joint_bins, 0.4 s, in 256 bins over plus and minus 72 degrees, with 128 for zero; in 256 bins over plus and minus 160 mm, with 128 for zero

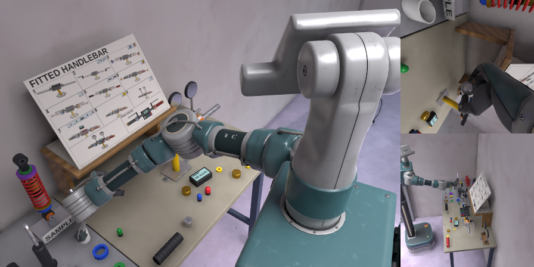R joints 76 15 -109 62 36 -94 46, 639 -196 145, -23 -82 -52, 97 -17 -17, 20, tips 17 22 107, 17 71 108, 6 44 68, -10 42 60, -22 41 55. Torso joints 769. Base. Camera 45 302 924, 38 -68 -62, -89 -46 -3

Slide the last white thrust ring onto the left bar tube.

131 143 125 141 126 132 129 44 128 128 128 128 128 128 128 128 128 128 128 128 128 128 128 128 128 128 128
